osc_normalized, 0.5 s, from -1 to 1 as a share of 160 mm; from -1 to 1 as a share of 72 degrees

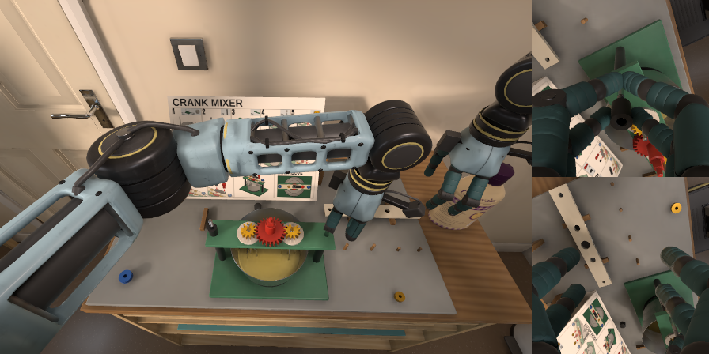R 418 -333 1123, 0 0 -100, -94 34 0, 65, tips 18 -41 131, 19 41 131, -19 41 131, -19 -41 131. L 371 -147 1076, 2 5 -100, -88 47 0, 0, tips 19 7 128, 19 -5 127, -19 -13 131, -19 16 131. Base. Head 0 50. Camera 131 -3 1501, 64 0 -77, 0 -100 0

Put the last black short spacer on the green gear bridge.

[0.000, 0.000, 0.000, 0.000, 0.000, 0.000, -0.16, 0.000, 0.000, 0.000, 0.000, 0.000, 0.000, 0.000, 0.000, 0.000, 0.000, 0.000, 0.000, 0.001, 0.002, -0.005, 0.000, 0.000, 0.000, 1.00, 0.000, -0.001, -0.001, 0.000, 0.001, -0.003, 0.000, 0.003, -0.001, 0.000, 0.000, -0.002, 0.000, 0.000, 0.000, 0.000, 0.000]
